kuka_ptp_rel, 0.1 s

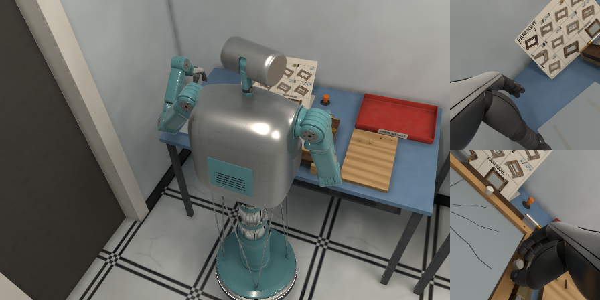R joints 8 15 -18 109 3 -74 22, 451 -198 102, 0 0 -100, 100 1 0, 29, tips 15 25 124, 24 69 125, 6 69 125. L joints 8 38 27 120 45 -98 0, 401 440 285, 0 0 -100, -100 0 0, 96, tips 15 12 123, 21 -106 124, 4 -106 125. Torso joints 425. Base. Camera -904 -436 1401, 60 36 -72, 42 -90 -9

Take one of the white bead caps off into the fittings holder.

R: PTP_REL {A1 -0.09, A2 0.00, A3 -0.01, A4 0.19, A5 -0.05, A6 -0.10, A7 0.03}
